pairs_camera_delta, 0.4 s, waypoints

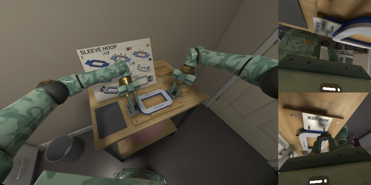R 209 -2 541, -30 86 41, 77 48 -42, 22. L -17 71 477, 37 93 -3, 89 -35 31, 24. Base. Head 5 48. Camera 473, 0 -66 -75

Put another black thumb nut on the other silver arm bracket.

R: position x=+4 y=+7 z=+8 rotation rx=+0.2 ry=+0.3 rz=+0.2 grip=-9 | L: position x=+2 y=+9 z=+7 rotation rx=-0.4 ry=-0.2 rz=+0.0 grip=-9 | base forward=+0 left=+0 turn_left=+0.0 | head pan=-0.1 tilt=+0.0
